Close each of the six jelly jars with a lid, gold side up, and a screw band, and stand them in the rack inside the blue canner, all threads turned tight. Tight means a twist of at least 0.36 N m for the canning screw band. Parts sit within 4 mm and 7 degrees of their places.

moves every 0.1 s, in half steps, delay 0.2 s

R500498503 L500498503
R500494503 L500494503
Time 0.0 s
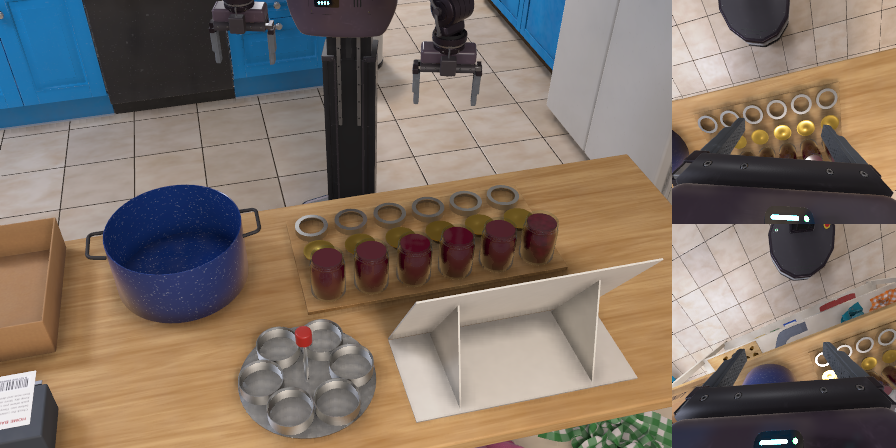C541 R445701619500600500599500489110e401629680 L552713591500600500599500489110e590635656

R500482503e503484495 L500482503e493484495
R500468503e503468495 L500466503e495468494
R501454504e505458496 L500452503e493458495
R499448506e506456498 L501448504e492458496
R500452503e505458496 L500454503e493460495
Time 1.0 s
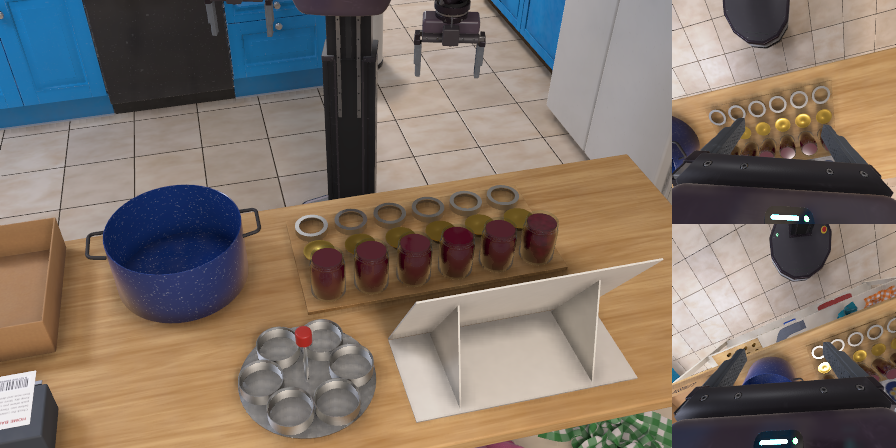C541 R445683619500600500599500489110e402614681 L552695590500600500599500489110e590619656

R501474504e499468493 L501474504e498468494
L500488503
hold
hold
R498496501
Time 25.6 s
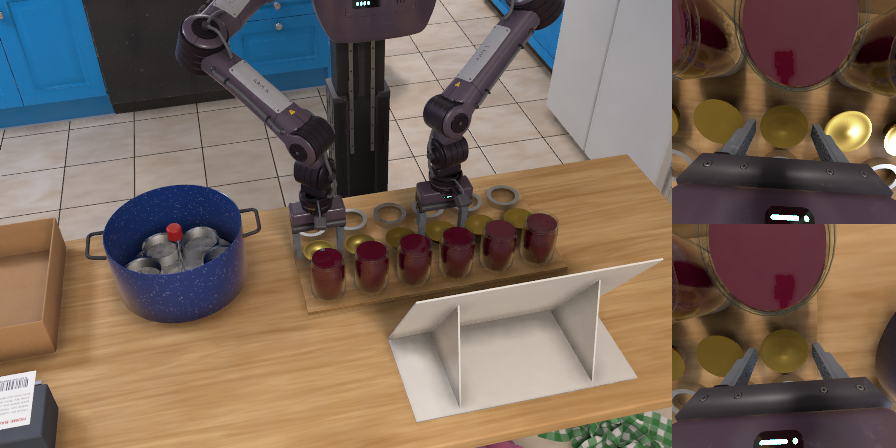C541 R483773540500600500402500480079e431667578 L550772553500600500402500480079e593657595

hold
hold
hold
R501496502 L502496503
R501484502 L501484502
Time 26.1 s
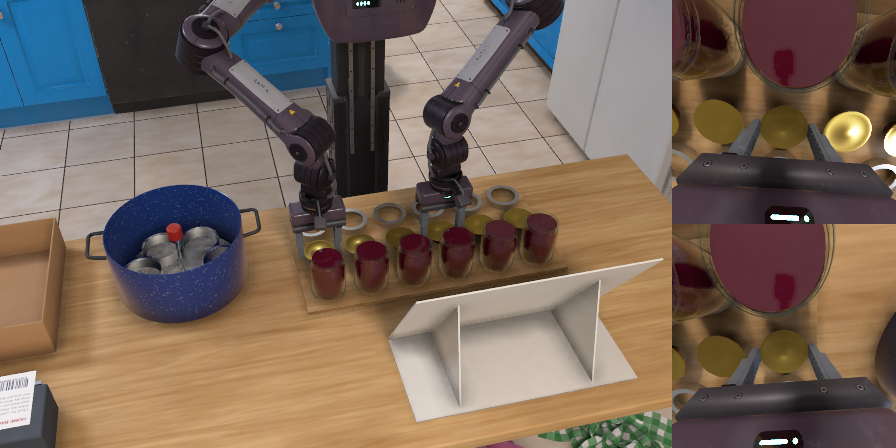C541 R483773539500600500402500480067e431667578 L550772553500600500402500480067e593657595

R502468503 L501468502
R501440504 L502440503
R500414503 L502416503
R503404490 L503408490
R505414478e513446490 L505416478
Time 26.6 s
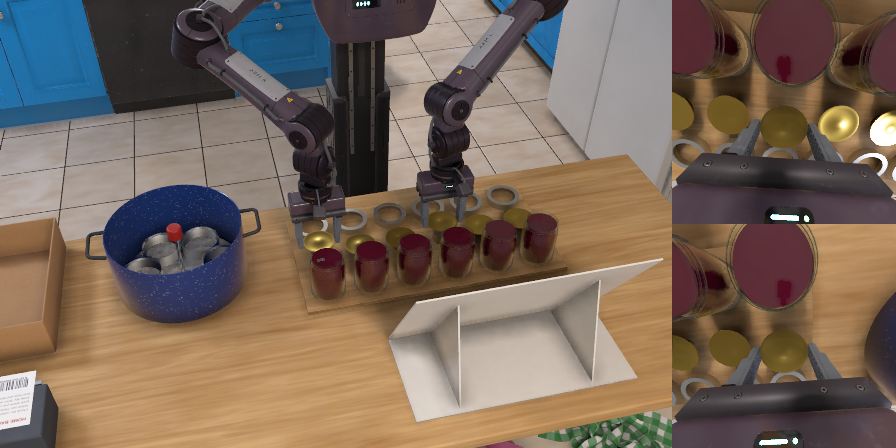C541 R483763539500600500402500480067e429664578 L550763553500600500402500480067e595653596

R510444464e530448484 L508444465
R511470459e542464482 L511472459
R509488470 L508490468e477500493
R505496483 L505496483e483498495
hold
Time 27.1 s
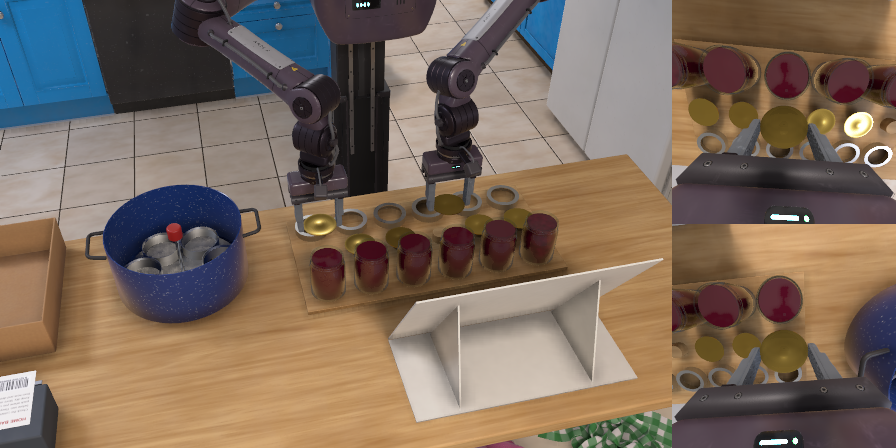C541 R485748532500600500402500480067e432652577 L551747546500600500402500480067e595644597

hold
R501496504
hold
R503498500 L503500500
R504500492 L504500492
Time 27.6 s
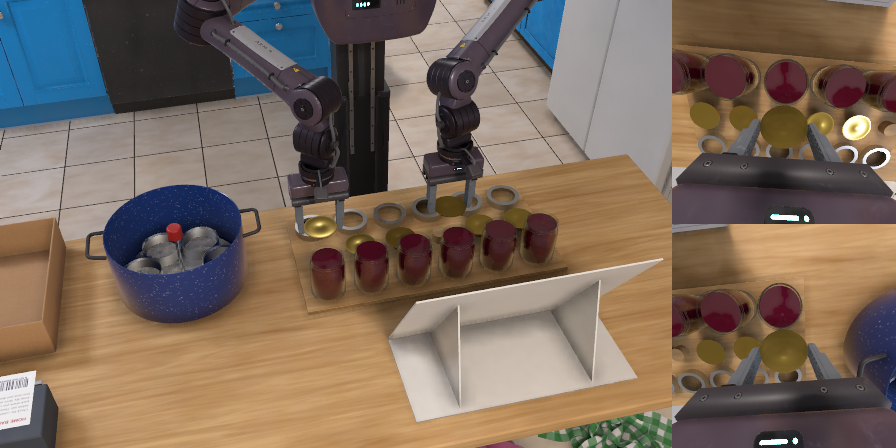C541 R485747530500600500402500480067e433651576 L552747544500600500402500480067e593643597

R505500483 L505500483
R508500465 L508500465
R512500450 L513502452
R512506450 L513508452
R510514461 L512514460
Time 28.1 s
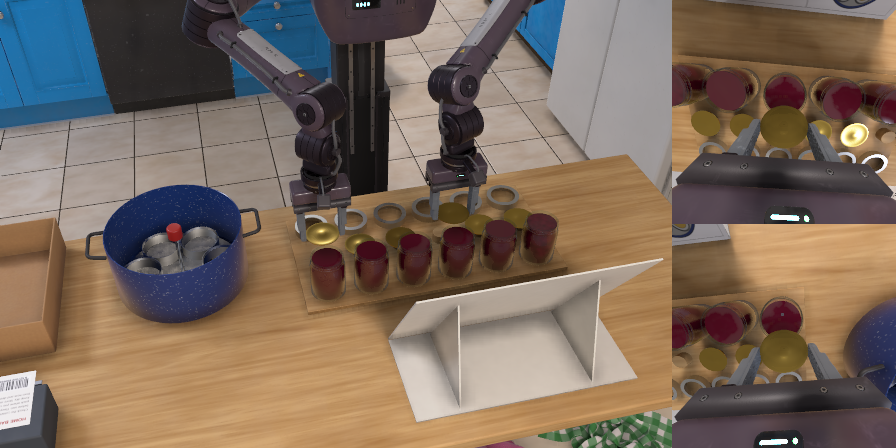C541 R486747523500600500402500480067e437652574 L553747537500600500402500480067e590645596

R507522479 L507520479
R503522495 L502522496e484532492
R500518503 L501516504e492532496
R501510504500500500512 L504510505500500500512e493520495
R501504504500500500500
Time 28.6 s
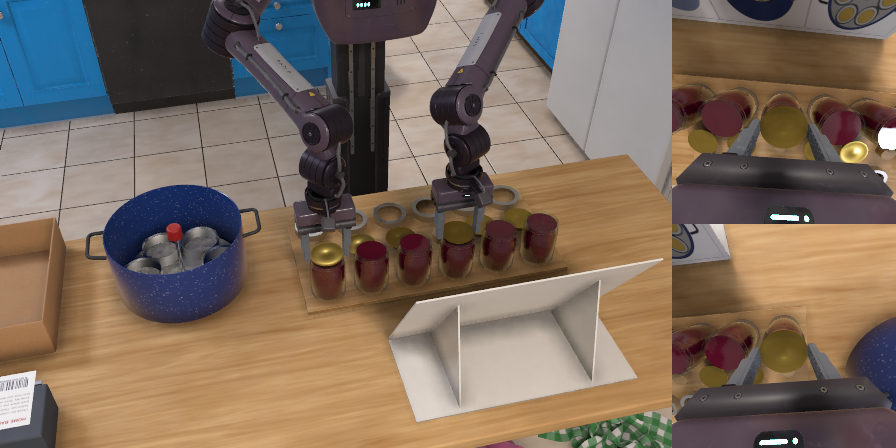C541 R488753515500600500402500480067e447655572 L555752529500600500402500480067e583651593

hold
hold
L504504505498500501500
hold
R501494504 L501496504
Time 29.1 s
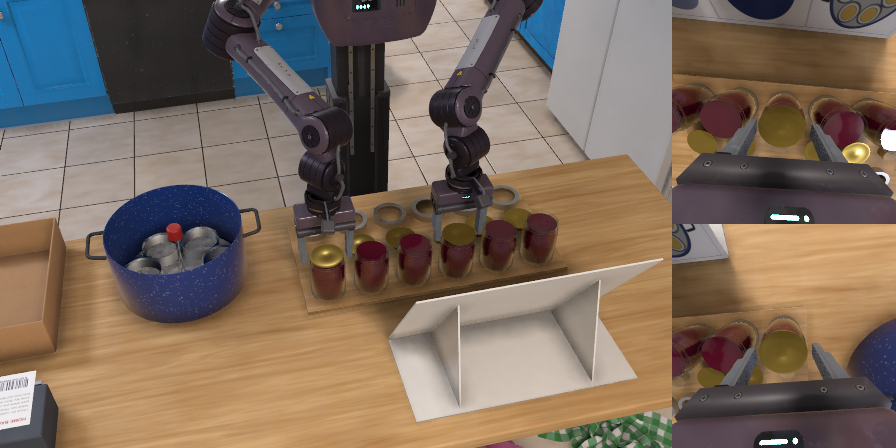C541 R488754515500600500402500480079e447657571 L555753529500600501402501480079e582653593

R501484504 L499486506
R502476506 L501476507
R506468511 L506468511
R511466520 L513466520
R523476538 L525478539
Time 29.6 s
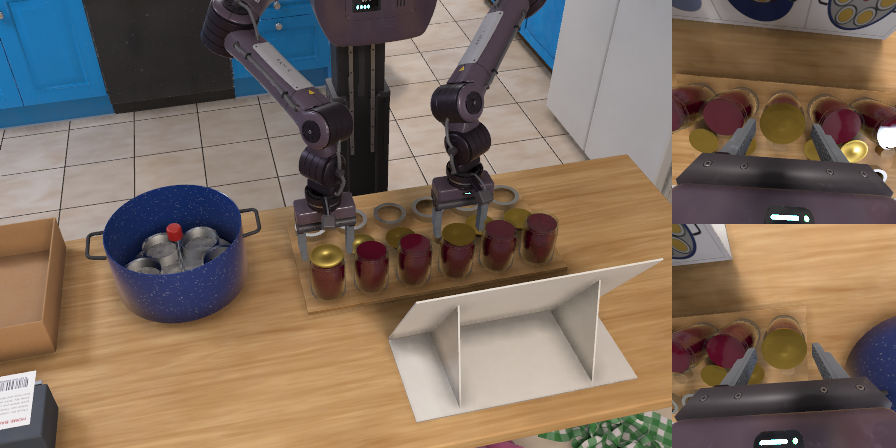C541 R488751515500600500402500480079e446655572 L555751530500600500402500480079e584651594

R535490557e496492501 L536492558
R545504576e496498501 L547506575
R550514586 L551514584
R546524581 L548524580
R542524566 L539526566
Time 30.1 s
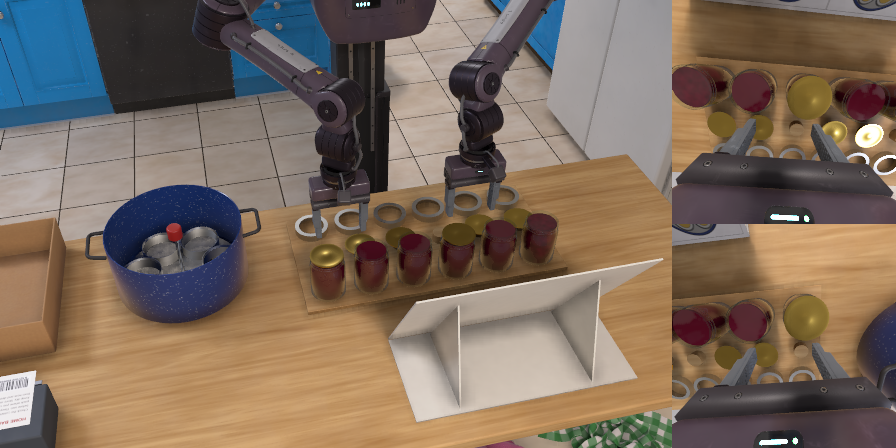C541 R496748530500600500402500480079e442652573 L563748543500600500402500480079e599644598

R531524549 L528526549
R518520532 L518520532
R508514519 L509512518
R503508513 L506506511
hold
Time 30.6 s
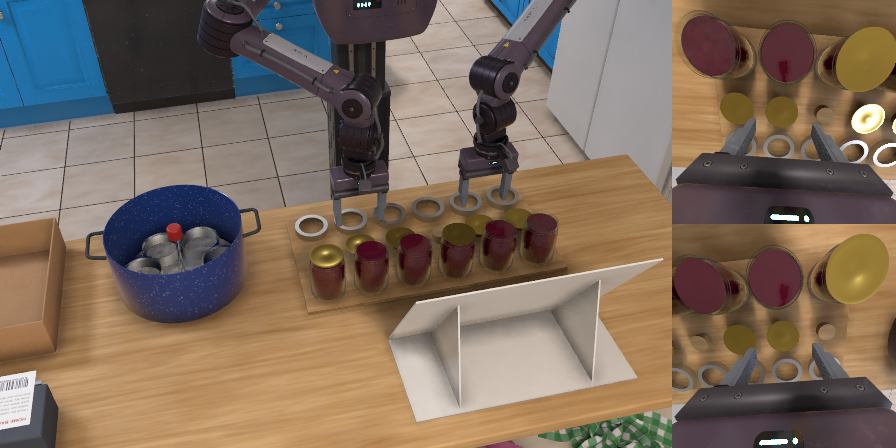C541 R505754543500600500402500480079e443656572 L572754557500600500402500480079e614646606

hold
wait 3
R498500501 L497498502
R497500502
hold
hold
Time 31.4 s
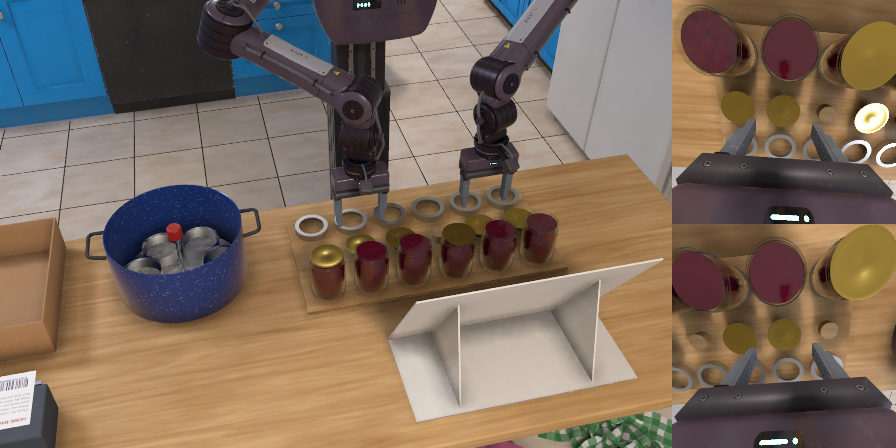C541 R505755544500600500402500480079e443657572 L572755558500600500402500480079e614646606

L500500503
hold
R500508503 L500508503
R500518503 L500518503
R498536501 L501536504
R498552501 L501550502
R500558503 L501558502
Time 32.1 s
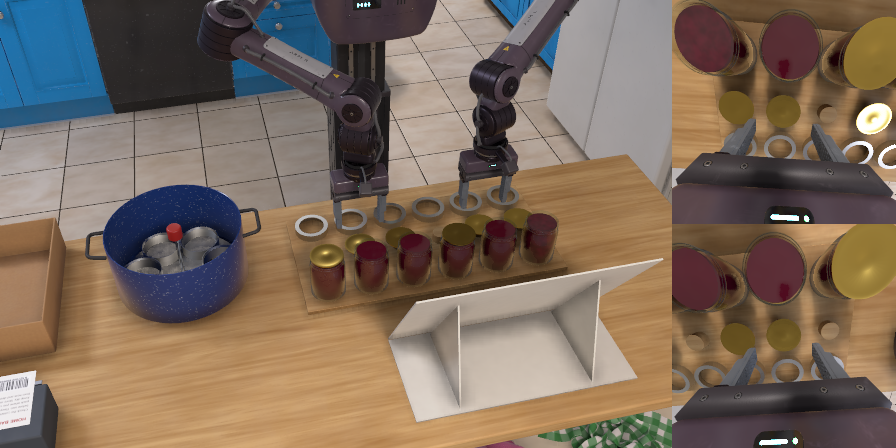C541 R505757544500600500402500480079e444658572 L572757558500600500402500480079e614647606

R500554503 L501554502
R500540503 L501542504
R500524503 L498524504
R501510504 L500510503
R500502503
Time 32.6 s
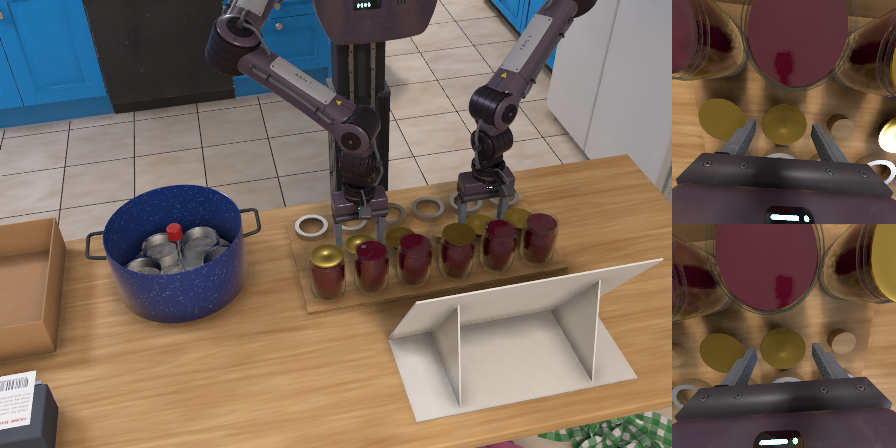C541 R505771544500600500402500480079e447665572 L572771558500600500402500480079e611656603

hold
R500498503500498500485 L500498503500500500485
hold
hold
hold
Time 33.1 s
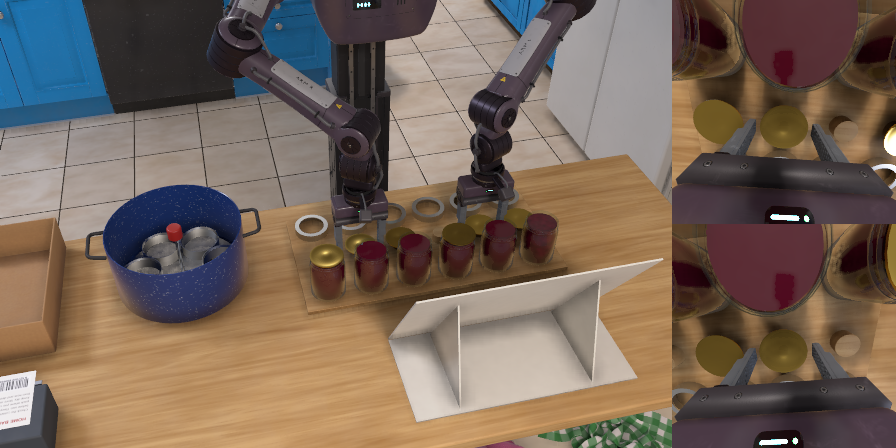C541 R505773544500600500402500480079e447666572 L572773558500600500402500480079e611657603

hold
hold
R498496501 L498496501
R498484501 L498484501
R500468503 L500468503
R500440503 L501440504
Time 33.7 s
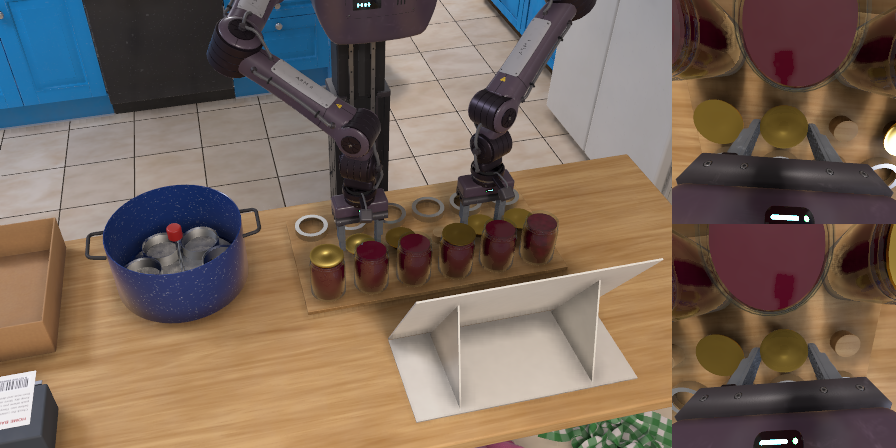C541 R505772544500600500402500479067e447666572 L572772558500600500402500480067e611657603

R501416502e492454499 L500414500
R503406490 L501406489
R504414476e512450498 L506416475e490454500
R507444464e529456495 L507446464
R509472457e533474494 L508472458
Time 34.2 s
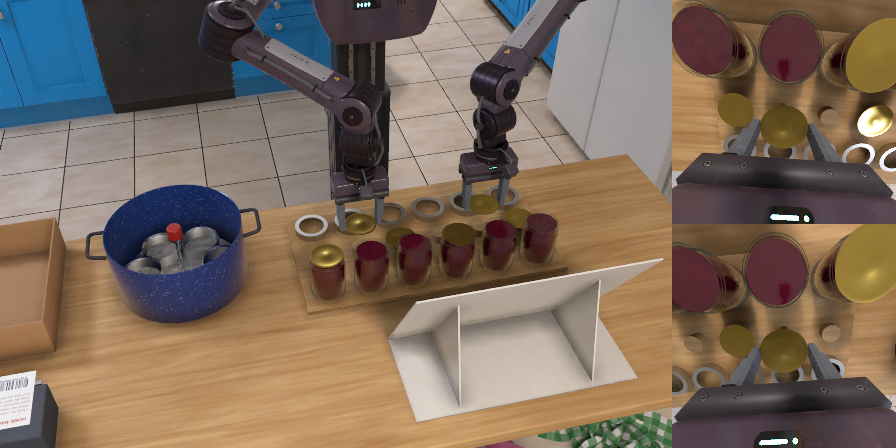C541 R505755543500600500402500479067e444657572 L572755557500600500402500480067e614647606

R507490467 L506490469
R503496485 L503496485
R500496497 L500498497
L500498503
hold
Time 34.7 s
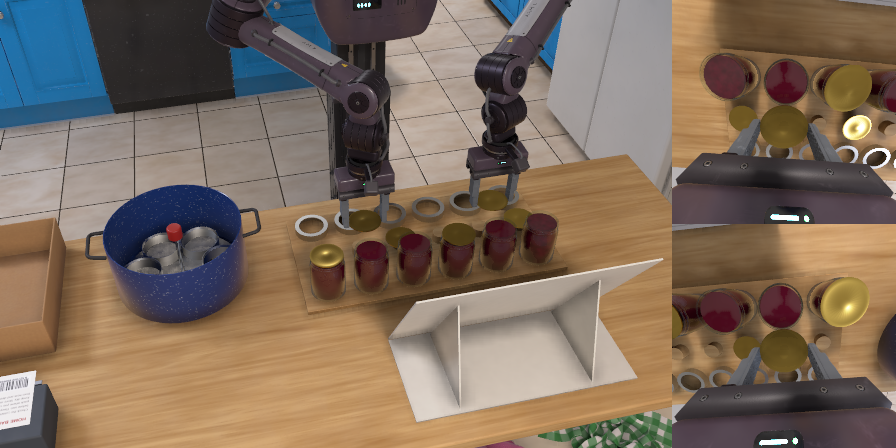C541 R507747534500600501402500479067e449650571 L574747548500600500402500480067e610643604

hold
hold
hold
R500500503
R499500506
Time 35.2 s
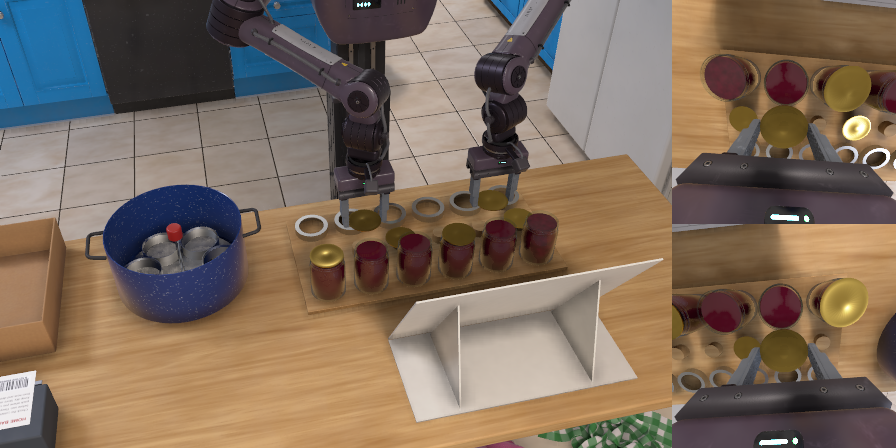C541 R507747534500600500402500479067e449650571 L574747548500600500402500480067e610643604

hold
hold
hold
R501500492 L502498493
R505500481 L504500482
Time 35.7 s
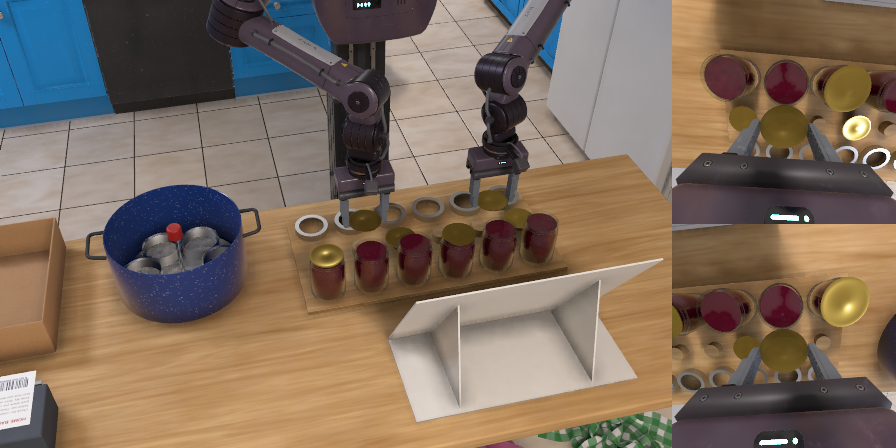C541 R507747534500600500402500479067e449650571 L574747548500600500402500480067e610643604

R507500464 L507500464
R509502450 L510502451
R510508451 L512506450
R510514461 L510514461
R504520479 L505520481
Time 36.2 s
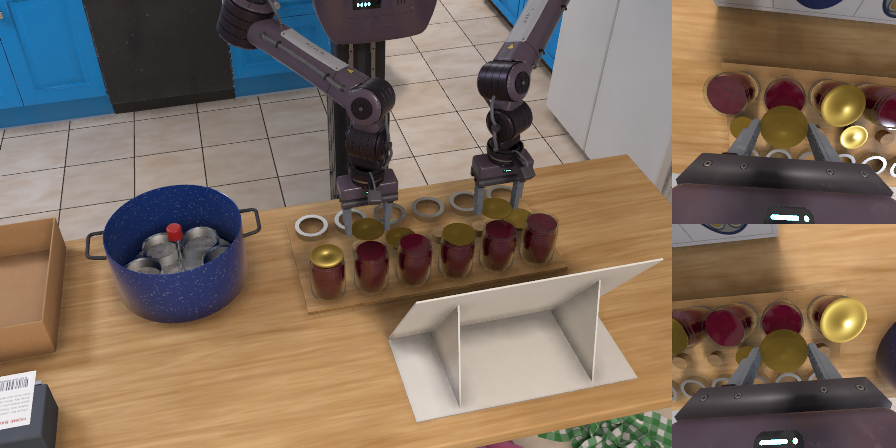C541 R509748526500600500402500479067e455651570 L576748540500600500402500480067e605645601

R501522494 L502522496
R498518504 L500518503
R498510504497502500512 L500508503499500498512
hold
R500500503500500500500
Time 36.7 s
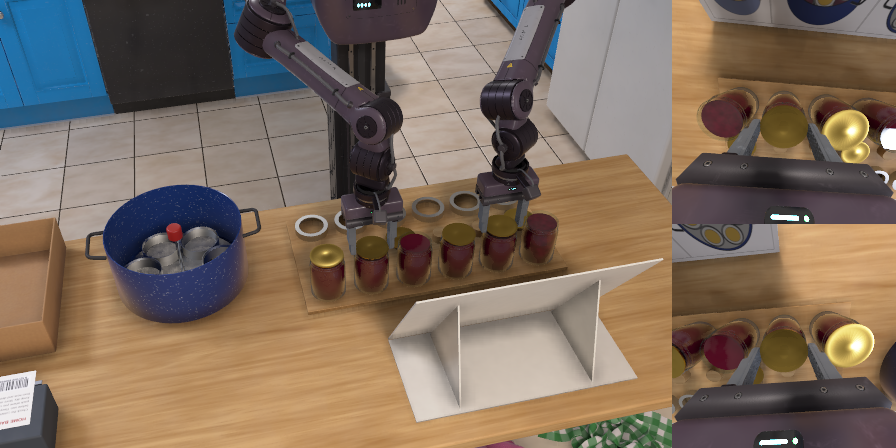C541 R510753520500600501402500479067e462655570 L577753534500600500402500480067e600649598

L500500503
hold
hold
R498496504
R498488504 L498488504
